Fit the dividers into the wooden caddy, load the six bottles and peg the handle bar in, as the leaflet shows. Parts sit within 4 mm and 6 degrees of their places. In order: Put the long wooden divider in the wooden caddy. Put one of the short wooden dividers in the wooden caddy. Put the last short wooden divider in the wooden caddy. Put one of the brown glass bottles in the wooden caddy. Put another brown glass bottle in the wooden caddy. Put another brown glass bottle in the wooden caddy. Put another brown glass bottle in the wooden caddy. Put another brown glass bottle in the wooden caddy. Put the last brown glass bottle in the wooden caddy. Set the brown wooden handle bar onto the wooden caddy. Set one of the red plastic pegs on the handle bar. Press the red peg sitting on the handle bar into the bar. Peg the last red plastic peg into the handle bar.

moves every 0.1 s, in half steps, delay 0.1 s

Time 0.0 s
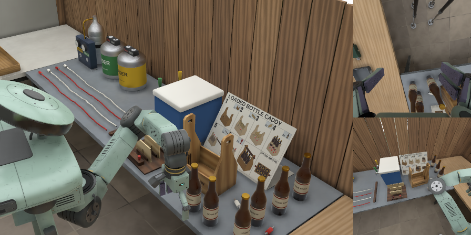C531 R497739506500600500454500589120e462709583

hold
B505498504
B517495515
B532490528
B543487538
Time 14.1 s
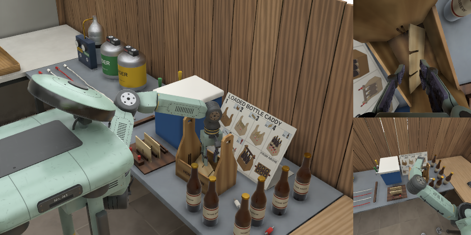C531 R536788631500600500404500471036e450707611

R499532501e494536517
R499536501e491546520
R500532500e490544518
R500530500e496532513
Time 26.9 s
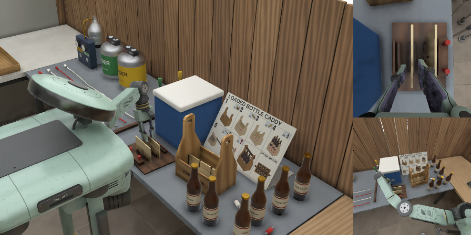C531 R465795686516596478418500443027e420743617

hold
hold
hold
hold
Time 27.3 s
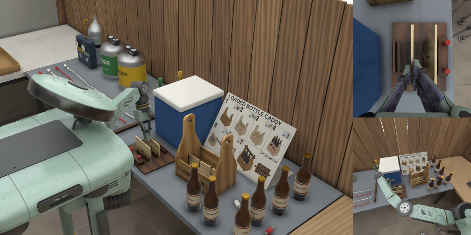C531 R465795686515596478418500443004e420743617

hold
hold
hold
hold
R500478500
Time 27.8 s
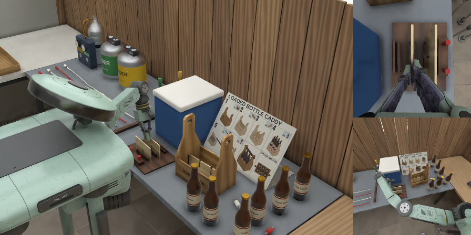C531 R465795686515596478418500443004e420743617

R501458499
R504450490500502500500
R509450480500508500500
R517442460501516501500
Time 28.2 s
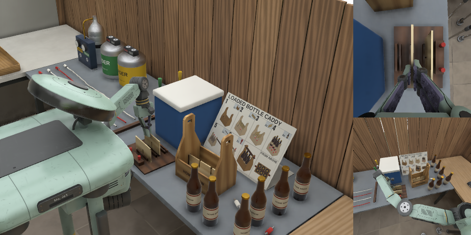C531 R465789686515596478418500443004e420740617

R526434441501522501500e469450483
R531432429500526500500e470430476
R535434422500528500500e477432477
R538440419500528500500e483450480
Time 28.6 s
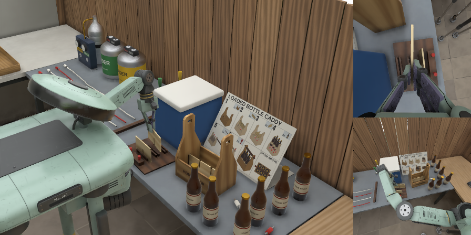C531 R471774674511597478410500457004e414729613

R540444415497530500500e490462484
R543450412497530500500e496474490
R545454412497528500500
R548460412496528501500
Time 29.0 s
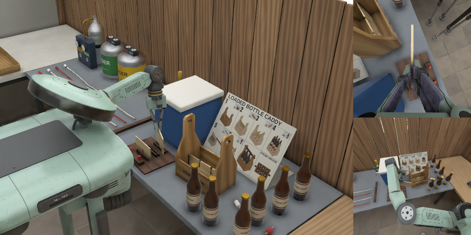C531 R480762655505597476402500478004e411720610

R554466410496530501500
R564472414497530500500
R574476421496530499500e547482510
R586482437496532499500
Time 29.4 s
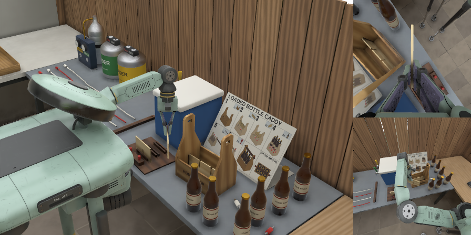C531 R491754636499597475400499499004e415716610

R596492455497532500500
R603502476499532499500
R606510493500530497500
R605520503500530497500
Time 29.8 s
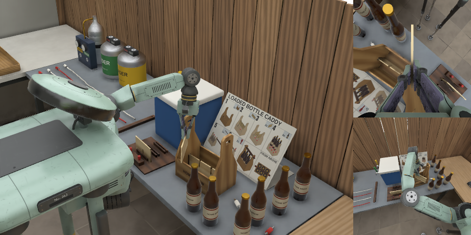C531 R512752626492596473403499524004e433714614

R602534509501530499500
R593550517501530499500
R579560520501526499500e589528493
R557560517501520499500e561516490
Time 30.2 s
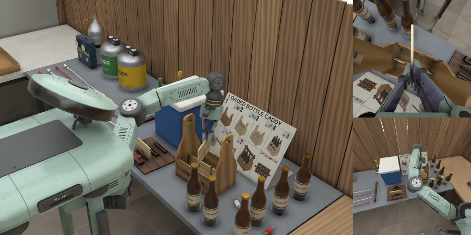C531 R534759627487596475411500546004e458720615

R533548513501512499500e533504493
R514528509e511500497
hold
hold
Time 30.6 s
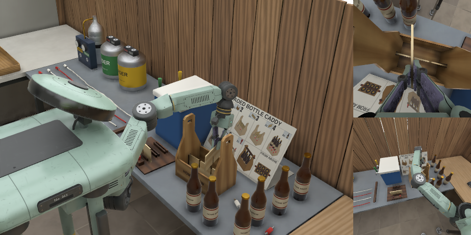C531 R542769630485596477416500555004e468722613

hold
R500504500500510500500
R500510497500520500500
R503516494501526501500
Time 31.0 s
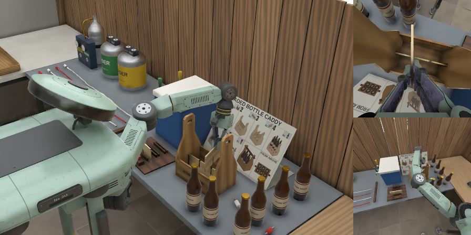C531 R542769630485596477418500557004e468722613

R504518496501528501500
R504516496500522500500
R503514497500514500500
R501516499500508500500
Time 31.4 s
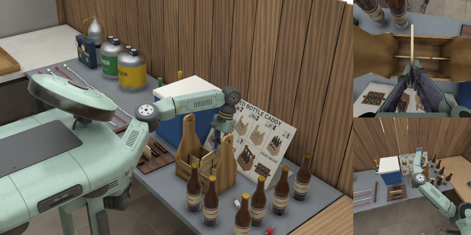C531 R543773629480596481430500571004e470723613

R501518499
R500522500
R500528500
R500536500
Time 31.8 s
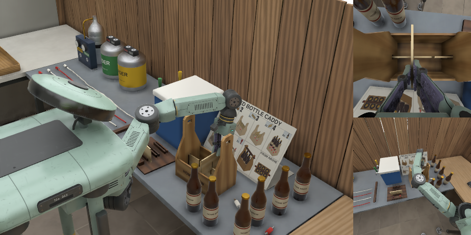C531 R543777629479596482432499573004e470725614

R500542500
R499544501
R500546500
R500538500
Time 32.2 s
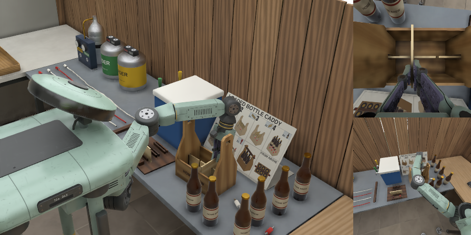C531 R543786629479596482432500573004e469730615

R500532500
R500524500
R500520500
hold
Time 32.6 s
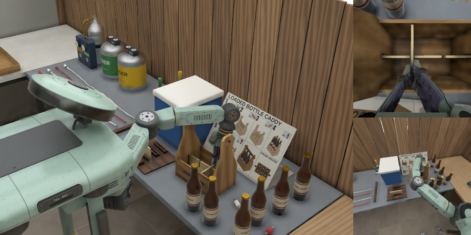C531 R543793629479596482432500573004e469733616

R500504500
hold
hold
R500500500500500500514
hold
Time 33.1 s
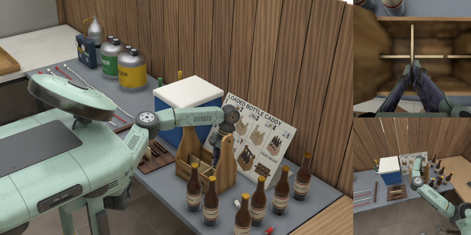C531 R543795629480596482432500573004e469734616

hold
hold
hold
hold
